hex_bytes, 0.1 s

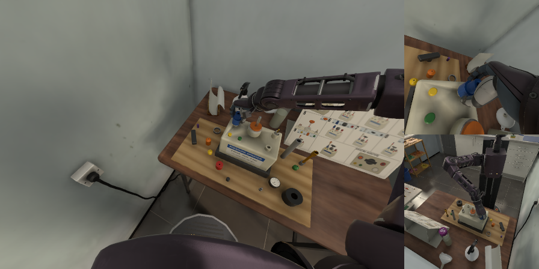R 142 417 391, 0 100 -1, -46 1 89, 35, tips 13 15 104, 20 63 105, 6 63 105, -8 34 55, -18 33 49. Base. Camera 611, 0 80 60, 100 0 0

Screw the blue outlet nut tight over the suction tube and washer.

8018088037E77FF6758FB800800800800800800800800800800800800800800800800800800
